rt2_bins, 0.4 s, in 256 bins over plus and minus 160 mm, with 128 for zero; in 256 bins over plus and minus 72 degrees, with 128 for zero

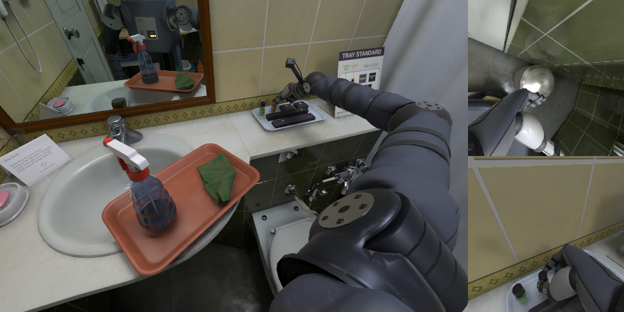R 548 -721 879, 60 25 -76, 38 -92 0, 6, tips 15 31 124, 15 61 125, 7 45 63, -10 42 56, -22 42 51. L 260 243 483, 69 -70 -20, -22 -46 86, 96, tips 15 12 123, 21 -106 124, 4 -106 125, -13 -107 122, -28 -104 102. Base. Head -44 43. Camera 110 -58 1286, 53 -51 -68, -69 -72 0

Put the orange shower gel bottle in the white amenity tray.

0 128 128 128 128 128 128 220 128 121 129 127 135 129 128 128 128 128 128 128 128 128 128 128 128 128 128 128 128 0 128 128 128 128 128 128 128 128 128 128 128 128 128 128 128 128 128 128 128 128
